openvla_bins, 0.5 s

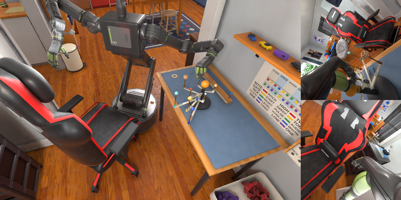R -573 -250 1062, 1 67 74, -30 71 -64, 96, tips 15 -12 123, 21 106 124, 4 106 125, -13 107 122, -28 104 102. L 328 -152 1077, 1 92 40, 86 -22 47, 5, tips 15 -36 124, 23 -53 125, 6 -59 126, -10 -42 57, -21 -42 51. Base. Camera 1604, -1 -67 -74

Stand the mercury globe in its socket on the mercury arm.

128 128 128 128 128 128 255 128 128 128 128 128 128 128 128 128 128 128 128 128 128 128 129 123 135 117 133 123 0 128 128 128 128 128 128 128 128 128 128 128 128 128 128 128 128 128 128
